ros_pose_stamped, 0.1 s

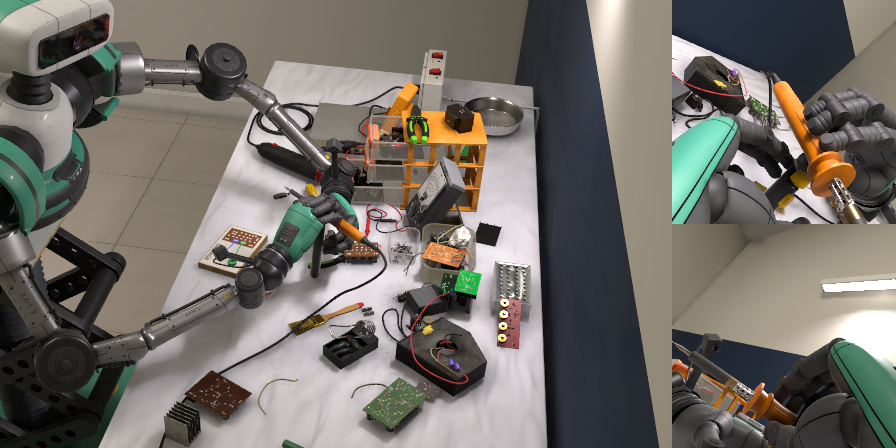R 592 73 154, 47 81 -34, 17 30 94, 13, tips 15 35 124, 21 63 126, 3 62 125, -13 62 121, -27 58 110. L 583 60 105, -50 -86 -10, -86 50 -4, 43, tips 15 -18 125, 24 -75 126, 6 -76 126, -10 -40 66, -21 -39 60. Base. Camera 787 -1329 1181, -10 80 -59, 99 15 4
right_pose: {position: {x: 0.5917, y: 0.0726, z: 0.1542}, orientation: {x: 0.209, y: 0.792, z: 0.553, w: 0.150}}
right_gripper: {position: 0.0131}
right_thumb: {thumb_x: 0.0150, thumb_y: 0.0348, thumb_z: 0.1244}
right_index: {index_x: 0.0212, index_y: 0.0634, index_z: 0.1261}
right_middle: {middle_x: 0.0031, middle_y: 0.0625, middle_z: 0.1254}
right_ring: {ring_x: -0.0127, ring_y: 0.0618, ring_z: 0.1213}
right_little: {little_x: -0.0272, little_y: 0.0578, little_z: 0.1095}
left_pose: {position: {x: 0.5833, y: 0.0599, z: 0.1046}, orientation: {x: 0.359, y: -0.649, z: 0.346, w: 0.575}}
left_gripper: {position: 0.0427}
left_thumb: {thumb_x: 0.0146, thumb_y: -0.0177, thumb_z: 0.1248}
left_index: {index_x: 0.0239, index_y: -0.0750, index_z: 0.1257}
left_middle: {middle_x: 0.0062, middle_y: -0.0757, middle_z: 0.1256}
left_ring: {ring_x: -0.0098, ring_y: -0.0398, ring_z: 0.0658}
left_little: {little_x: -0.0210, little_y: -0.0388, little_z: 0.0598}
base: {forward: 0.0000, left: 0.0000, turn_left: 0.000}

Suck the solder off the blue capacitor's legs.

right_pose: {position: {x: 0.5932, y: 0.0736, z: 0.1459}, orientation: {x: 0.211, y: 0.791, z: 0.554, w: 0.149}}
right_gripper: {position: 0.0000}
right_thumb: {thumb_x: 0.0116, thumb_y: 0.0510, thumb_z: 0.1182}
right_index: {index_x: 0.0205, index_y: 0.0472, index_z: 0.1206}
right_middle: {middle_x: 0.0037, middle_y: 0.0557, middle_z: 0.1227}
right_ring: {ring_x: -0.0123, ring_y: 0.0578, ring_z: 0.1200}
right_little: {little_x: -0.0272, little_y: 0.0577, little_z: 0.1095}
left_pose: {position: {x: 0.5861, y: 0.0613, z: 0.1032}, orientation: {x: 0.359, y: -0.648, z: 0.346, w: 0.575}}
left_thumb: {thumb_x: 0.0147, thumb_y: -0.0174, thumb_z: 0.1248}
left_ring: {ring_x: -0.0099, ring_y: -0.0398, ring_z: 0.0657}
left_little: {little_x: -0.0207, little_y: -0.0387, little_z: 0.0598}
